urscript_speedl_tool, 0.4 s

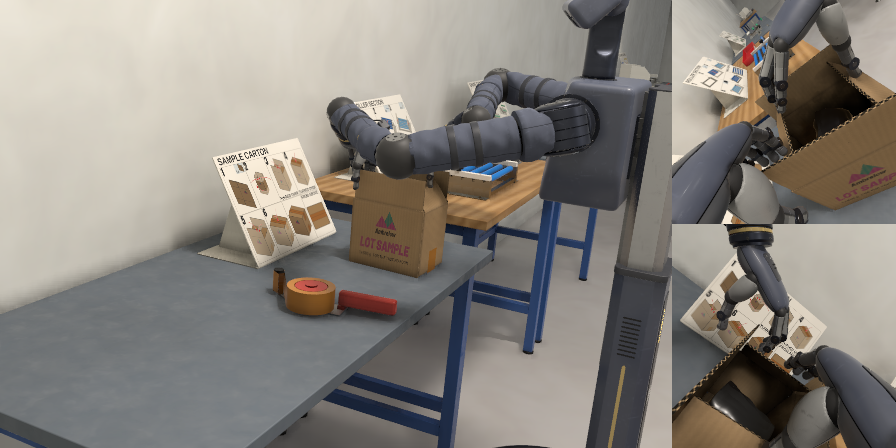R 221 421 2039, -26 96 13, -85 -29 44, 96, tips 15 -13 123, 21 106 124, 4 106 125, -13 107 121, -28 105 102. L 97 440 2006, 4 100 8, -43 9 -90, 63, tips 15 -8 124, 21 -86 125, 4 -86 125, -12 -87 122, -28 -88 109. Base. Camera 1446, 2 27 96, 100 -7 0

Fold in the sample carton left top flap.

speedl(in_tool([-0.002, 0.005, 0.026, 0.16, -0.01, -0.01]), a=5) # right
rq_move(22) # right
set_thumb([0.000, 0.002, -0.002]) # right
set_index([0.000, 0.000, 0.000]) # right
set_middle([0.000, 0.000, 0.000]) # right
set_ring([0.000, 0.000, 0.000]) # right
set_little([0.000, 0.000, 0.000]) # right
speedl(in_tool([0.018, 0.001, 0.019, 0.00, 0.00, 0.00]), a=5) # left
rq_move(151) # left
set_thumb([-0.001, -0.031, 0.000]) # left
set_index([-0.004, 0.024, 0.001]) # left
set_middle([0.000, 0.030, 0.000]) # left
set_ring([0.000, 0.032, 0.000]) # left
set_little([0.000, 0.029, 0.000]) # left
set_base([0.000, 0.000, 0.000])
